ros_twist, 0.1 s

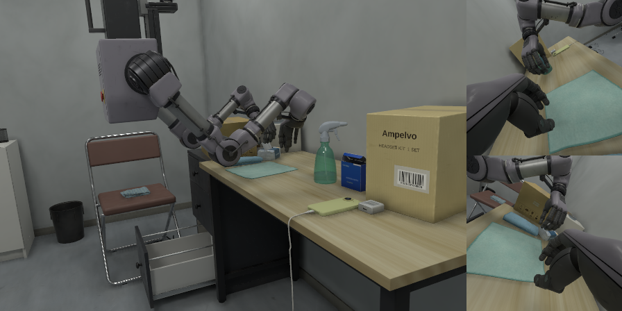R 555 -106 860, -3 19 -98, 25 95 18, 28, tips 15 26 125, 22 69 126, 5 68 125, -13 69 122, -33 70 109. L 556 86 860, -3 -19 -98, -25 95 -18, 28, tips 15 -26 125, 22 -68 125, 5 -68 125, -13 -68 122, -33 -69 110. Base. Camera -151 -1296 1108, 37 91 -19, 92 -39 -6

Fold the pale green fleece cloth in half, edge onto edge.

right_twist: {linear: {x: 0.074, y: 0.063, z: -0.080}, angular: {x: -0.22, y: -0.05, z: 0.31}}
right_gripper: {position: 0.028}
right_thumb: {thumb_x: 0.000, thumb_y: 0.000, thumb_z: 0.000}
right_index: {index_x: 0.000, index_y: 0.000, index_z: 0.000}
right_middle: {middle_x: 0.000, middle_y: 0.000, middle_z: 0.000}
right_ring: {ring_x: 0.000, ring_y: 0.000, ring_z: 0.000}
right_little: {little_x: 0.000, little_y: 0.000, little_z: 0.000}
left_twist: {linear: {x: 0.050, y: 0.004, z: -0.079}, angular: {x: 0.22, y: 0.01, z: -0.08}}
left_gripper: {position: 0.028}
left_thumb: {thumb_x: 0.000, thumb_y: 0.000, thumb_z: 0.000}
left_index: {index_x: 0.000, index_y: 0.000, index_z: 0.000}
left_middle: {middle_x: 0.000, middle_y: 0.000, middle_z: 0.000}
left_ring: {ring_x: 0.000, ring_y: 0.000, ring_z: 0.000}
left_little: {little_x: 0.000, little_y: 0.000, little_z: 0.000}
cmd_vel: {linear: {x: 0.000, y: 0.000}, angular: {z: 0.00}}
